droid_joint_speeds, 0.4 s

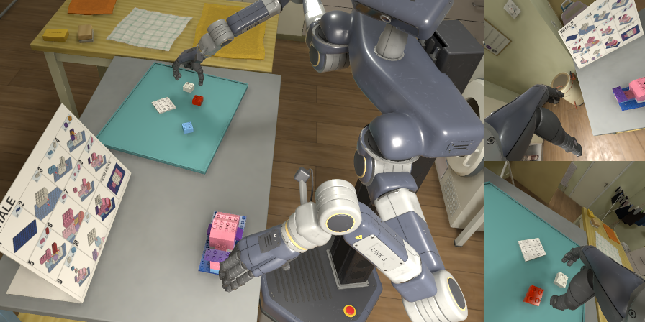R joints 80 100 -110 99 61 -48 66, 480 -453 85, 0 -1 -100, 86 -50 0, 72, tips 15 3 124, 24 90 125, 7 90 125, -10 40 66, -21 39 59. L joints 89 81 -48 108 84 -97 13, 391 404 281, 0 0 -100, -100 0 0, 96, tips 15 12 123, 21 -106 124, 4 -106 125, -13 -107 122, -28 -104 102. Torso joints 543. Base. Camera 508 794 1034, -13 -66 -74, -99 13 5

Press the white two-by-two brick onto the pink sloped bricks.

[0.04, -0.13, -0.05, -0.26, 0.06, 0.16, -0.25, 0.25, 0.000, 0.000, 0.000, 0.000, 0.000, 0.000, 0.000, 0.000, 0.000, 0.000, 0.000, 0.000, 0.000, 0.000, 0.000, 0.00, 0.00, 0.00, 0.00, 0.00, 0.00, 0.00, 0.00, 0.000, 0.000, 0.000, 0.000, 0.000, 0.000, 0.000, 0.000, 0.000, 0.000, 0.000, 0.000, 0.000, 0.000, 0.000, 0.000, 0.000, 0.000, 0.000]
